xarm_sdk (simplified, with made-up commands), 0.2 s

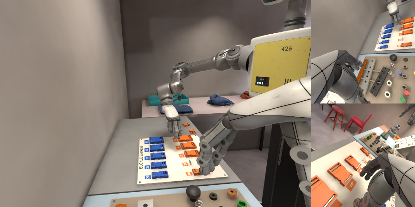R 475 -220 877, 0 1 -100, 7 100 1, 56, tips 13 15 134, 26 87 135, 7 86 135, -11 43 71. L 602 342 1066, 0 0 -100, -50 86 0, 104, tips 9 10 133, 25 -112 135, 6 -113 135, -11 -113 131. Base. Camera 789 488 1224, -29 -93 -23, -95 30 -4
right.set_servo_cartesian([474.8, -220.3, 877.4, 179.6, 0.2, 175.7])
right.set_gripper_position(458)
right.move_thumb(12.7, 14.5, 133.6)
right.move_index(26.1, 86.8, 135.4)
right.move_middle(6.9, 86.5, 135.4)
right.move_ring(-10.8, 43.2, 71.0)
left.set_servo_cartesian([602.0, 342.5, 1066.4, -179.9, -0.1, -149.8])
left.set_gripper_position(850)
left.move_thumb(8.8, 10.0, 133.1)
left.move_index(24.9, -112.4, 134.9)
left.move_middle(6.5, -112.6, 135.3)
left.move_ring(-11.3, -113.2, 131.3)
base.move(0.0, 0.0, 0.0)

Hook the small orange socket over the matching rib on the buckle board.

right.set_servo_cartesian([431.8, -275.1, 876.5, 179.9, -0.3, 179.7])
right.set_gripper_position(457)
right.move_thumb(12.8, 15.0, 133.7)
right.move_index(26.2, 86.7, 135.5)
right.move_middle(6.8, 86.6, 135.4)
right.move_ring(-11.0, 43.9, 70.5)
left.set_servo_cartesian([601.9, 342.7, 1066.2, -180.0, -0.1, -149.8])
